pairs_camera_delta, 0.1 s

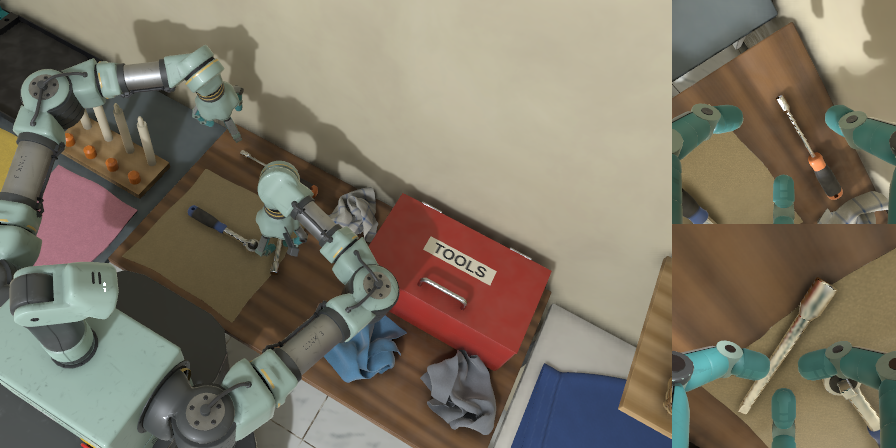R -135 44 1362, -10 51 85, -99 -15 -2, 24, tips 0 -20 133, 17 10 132, -17 10 132. L -253 -241 1383, 6 27 96, 50 -84 20, 69, tips 0 43 146, 37 -21 146, -37 -21 146. Base. Camera 1232, 10 -51 -85

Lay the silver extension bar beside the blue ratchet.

R: position x=+0 y=+1 z=+1 grip=-1 thumb thumb_x=+0 thumb_y=+0 thumb_z=+0 index index_x=+0 index_y=+0 index_z=+0 middle middle_x=+0 middle_y=+0 middle_z=+0 | L: position x=+0 y=+0 z=+0 rotation rx=+0.1 ry=+0.1 rz=+0.1 grip=+1 thumb thumb_x=+0 thumb_y=+0 thumb_z=+0 index index_x=+0 index_y=+0 index_z=+0 middle middle_x=+0 middle_y=+0 middle_z=+0 | base forward=+0 left=+0 turn_left=+0.0
